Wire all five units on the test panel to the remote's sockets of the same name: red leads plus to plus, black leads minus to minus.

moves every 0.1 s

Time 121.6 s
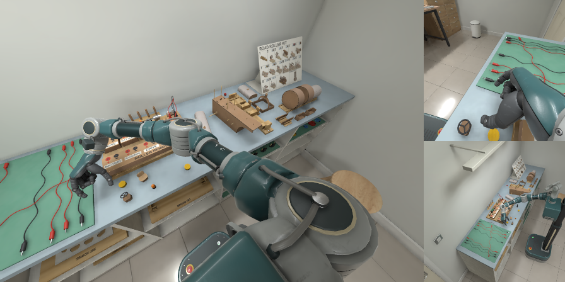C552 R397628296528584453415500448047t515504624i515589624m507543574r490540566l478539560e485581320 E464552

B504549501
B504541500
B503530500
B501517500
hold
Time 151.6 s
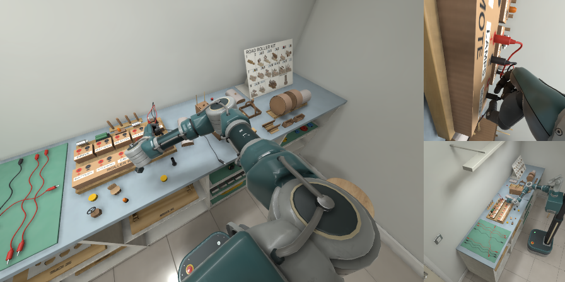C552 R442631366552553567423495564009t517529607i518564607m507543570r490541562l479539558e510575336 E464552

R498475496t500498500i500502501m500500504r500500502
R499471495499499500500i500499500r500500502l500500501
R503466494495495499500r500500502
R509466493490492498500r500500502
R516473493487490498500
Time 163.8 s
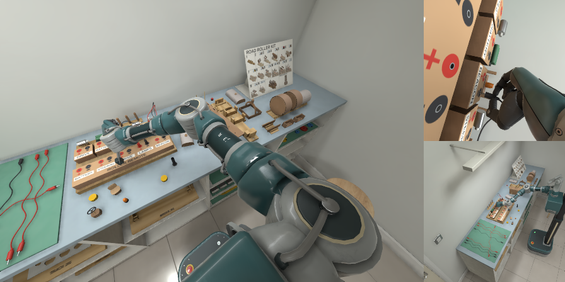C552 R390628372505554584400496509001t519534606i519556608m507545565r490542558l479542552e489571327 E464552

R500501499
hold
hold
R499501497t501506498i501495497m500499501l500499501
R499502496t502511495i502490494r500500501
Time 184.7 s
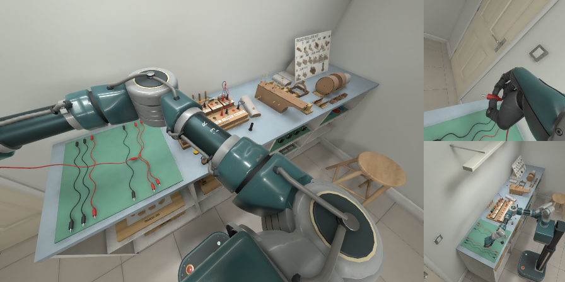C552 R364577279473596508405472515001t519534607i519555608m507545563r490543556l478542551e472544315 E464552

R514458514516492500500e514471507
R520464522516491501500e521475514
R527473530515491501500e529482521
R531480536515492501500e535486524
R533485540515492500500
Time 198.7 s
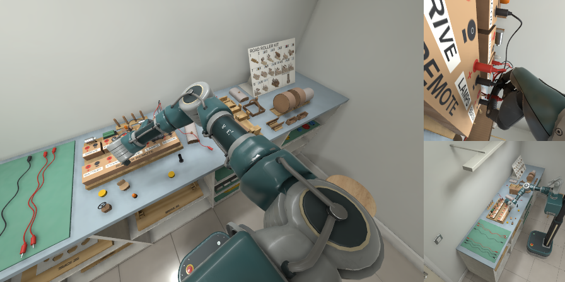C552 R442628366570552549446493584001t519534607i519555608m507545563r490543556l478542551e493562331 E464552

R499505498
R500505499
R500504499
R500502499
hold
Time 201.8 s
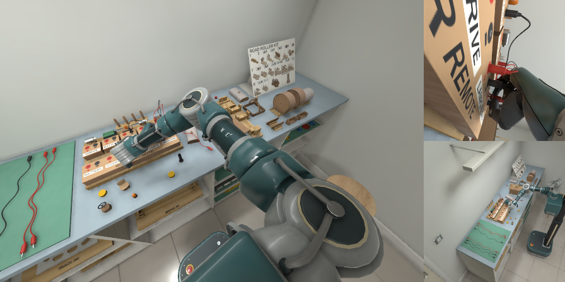C552 R442632366570552549446493584000t515536606i518556610m507545563r490543556l478542551e493566331 E464552

hold
hold
Rt506524484i506475480
R500499499t505520488i505480484m500500501r500499501l500499501
Rt504508496i502493493m500499506r500499502l501499503
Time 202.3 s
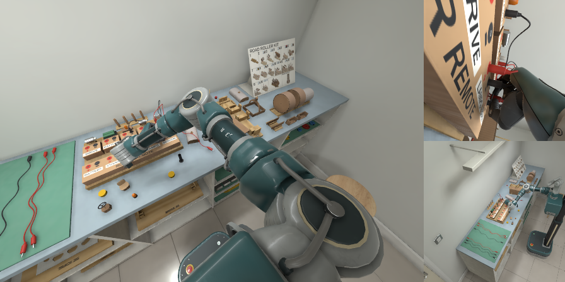C552 R442632366570552549446493584000t515536606i518556610m507545563r490543556l478541551e493566331 E464552

Rt503497499i500506497m500499509r500498505l501498507
Rt502494500i499508498m499501507r500498508l501499505
Rt501493502i498509500m499500506
R500499498t500496501i499505501r500500504l500500502
Rt500499500i500501500m500499501r500500502
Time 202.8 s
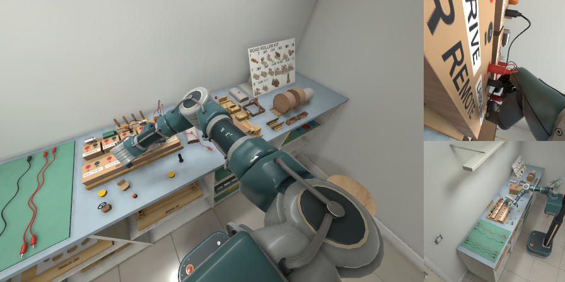C552 R442632365570552549446493584010t518529607i517565608m506544574r490540565l479540557e493566330 E464552

Ri500499500l500500502
R500498499
R500494500498499500500
R500490501495499500500m500500501l500499501
R501489502495500499500
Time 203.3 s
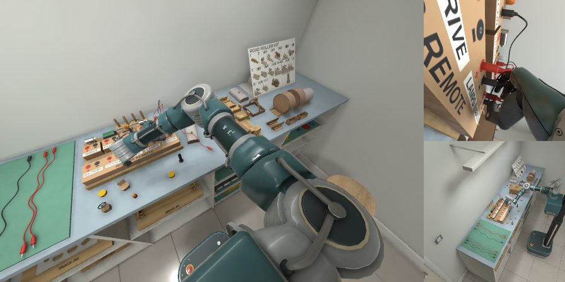C552 R442629366570554547445497584009t518530606i518564608m506543574r490540566l478539560e495564332 E464552

R501491501496500499500
R500495500
hold
hold
Rt500504500i501496500
Rt500505500i501495500
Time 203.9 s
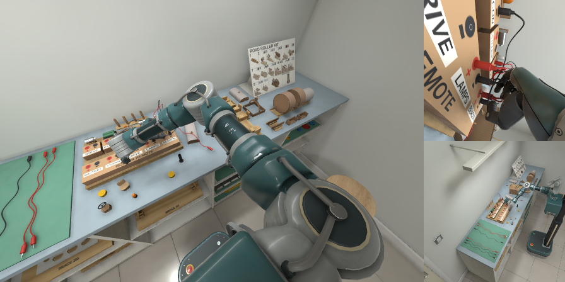C552 R442628366570555546445500584008t518530606i518564608m506543574r490540566l478539560e496562332 E464552

Ri501495500
Ri500495500
Ri500495500
Rt500496500i500495500
Rt500496500i501495500
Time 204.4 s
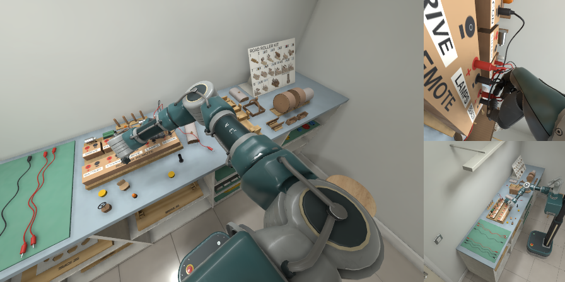C552 R442628366570555546445500584001t517533606i519556608m506543574r490540566l478539560e496562332 E464552

Rt500501499i500498499
Rt501510496i501493495m500500497r500500498l501501498
Rt501513494i502491493r500500497
Rt501511495i502491494m500500497r500500497l501501497
Rt501511495i502490494m500500497r500500497
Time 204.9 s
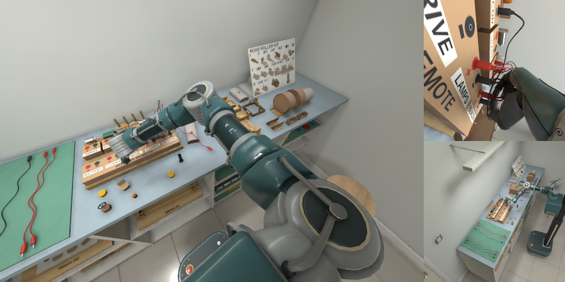C552 R442628366570555546445500584000t517534606i519554607m506543572r490540564l479540558e496562332 E464552

Rm500500497r500500497l500500498
Rt502512494i502490494m500500497r500500497l500500498
Rt502514492i502487492m500500497r500500497l500500498
Rt503517489i503484489m500500497r500500497l500501498
R499501497t503519488i504482488m500500497l500501498
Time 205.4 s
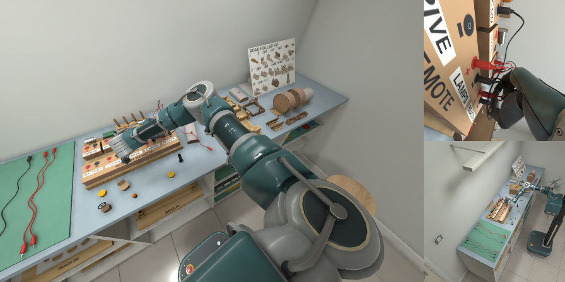C552 R442627367570555546446499584000t517539604i520550606m506543566r490540559l479540554e496562332 E464552

R499503495t504521487i504482487m500500497r500501498l500501498
R497504493t504522486i504481486m500501498l500501498
R498505494t505522485i505481484
R498506495t505522484i505480483m500501499r499501499
R498507495i505479483
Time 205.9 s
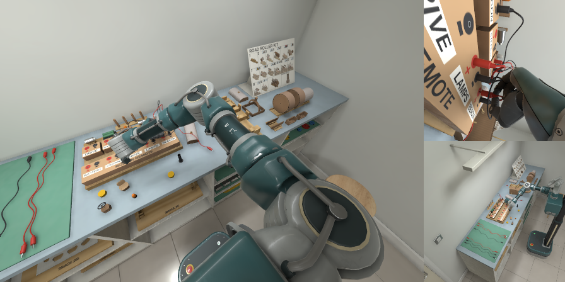C552 R442628367570555546446499584000t516541605i519550607m506544563r490541557l478542551e495563333 E464552

R499508495r500501499
R499509494r500502499
R498510494
R498511494
R498512494
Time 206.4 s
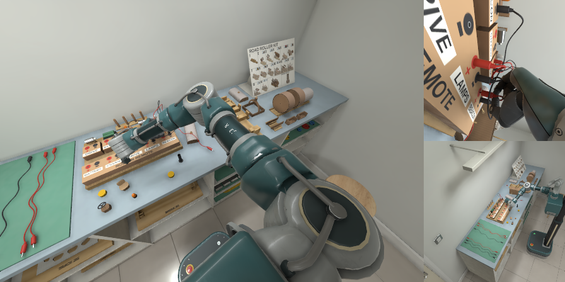C552 R442628367570555546446498584000t516541605i519550607m506545563r490543556l478542551e495563333 E464552

R498513494
R498514495
Rt506522484
R498515494
R498512493i505479482e494503497
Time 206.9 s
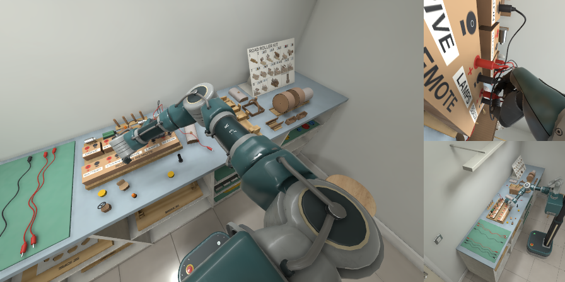C552 R442630367570556545446499584000t513542606i520549608m506545563r490543556l478542551e495564333 E464552

R496503492t508522483i505479481
R495495492t508522482
Rt509522482
Rt509521483i505480481
hold
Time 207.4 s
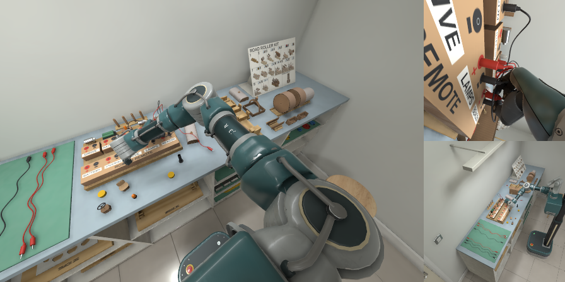C552 R443630366570555545446500584000t511546605i520546607m506545562r490543556l478542551e495563331 E464552

R495497493
hold
hold
hold
R495497494t510517486i504484485m500500501r500500501
R495496494t507505495i501497494m500500502r500499502l501498502
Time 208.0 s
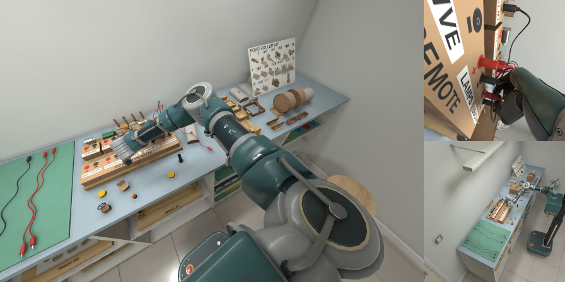C552 R443630366571554545446500584000t511547605i520546607m506545562r490543556l478542551e495563331 E464552

Rt505490501i499512500m500499507r500499505l501498506
Rt505483502i498517501m500499511r500498505l501498507
Rt504486503m500500510l500499505
Rt505489502r500500502l500500502
Rt505495500r500500502l500500501
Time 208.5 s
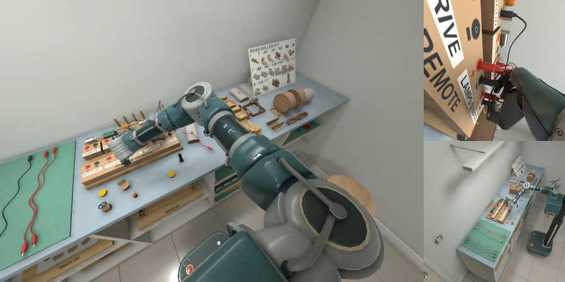C552 R442629365570555546445500584009t517529608i518563608m506544575r490541563l479539559e495563332 E464552

Rt502499499r500500502
Rt500501499r500500502
Rm500500499r500500502
R501499499
R502499499t500501500r500499501
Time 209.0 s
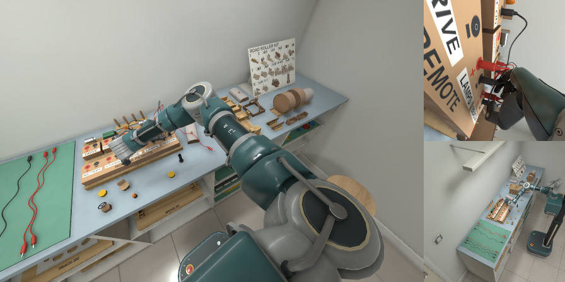C552 R442629365570555546445500584009t518529607i518564608m507544574r490541565l479539559e495563332 E464552

hold
hold
hold
R500497501
R501495503
R501496503
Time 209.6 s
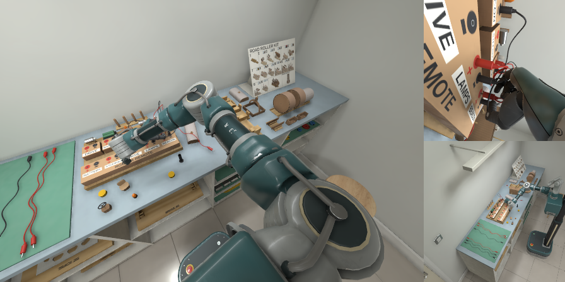C552 R443628366570555546445500584009t518530607i518564608m507544574r490540566l479539559e496562333 E464552

R501498500
hold
hold
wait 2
R499500498
R498500498
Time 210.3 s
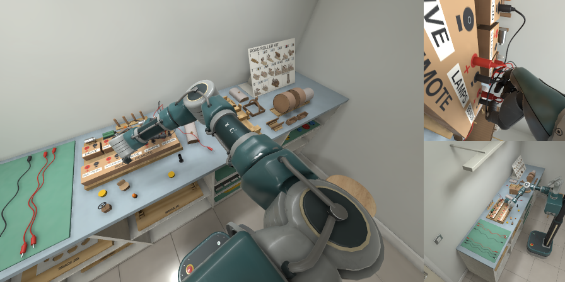C552 R443628367570555546445500584009t518530607i518564608m507544574r490540566l479539559e496562333 E464552

hold
hold
hold
Rt500502500i500498500
Rt500505500i500495500
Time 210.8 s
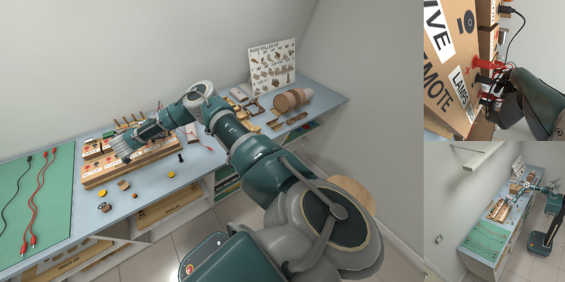C552 R443628367570555546445500584007t518531607i518562608m507544574r490540566l479539559e496562332 E464552

hold
Rt500499499i500495500
R500499499i501495500
Rt500498500i501495500
Rt500499500i501495500
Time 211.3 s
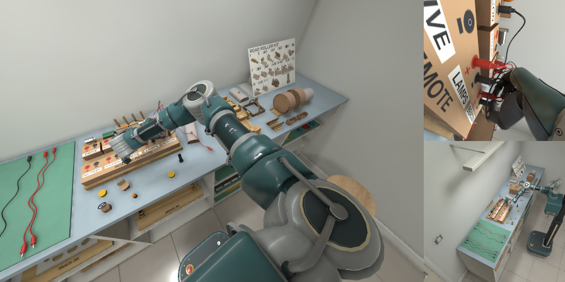C552 R443628367570555546445500584003t517531606i519554608m507544574r490540566l479539559e496562332 E464552

Ri500495500
Ri500495499
Rt500503499i500497498
Rt501511496i502493495m500500498r500501498l500500498
Rt501513495i502491494m500500497r500500497l501500497
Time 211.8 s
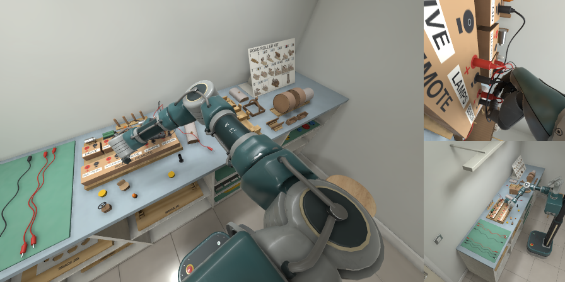C552 R443628367570555546445500584000t517535605i520548606m507544572r490541564l479539558e496562333 E464552

Rt502511495i502491494m500500497r500500497
Rt502512495i502490494m500500497r500500497l501501497
Rt503514493i503487491m500500497r500500497
Rt503517491i504485489m500500497r500500497l500500498
Rt503520488i504483486m500500497r500500497l500500498
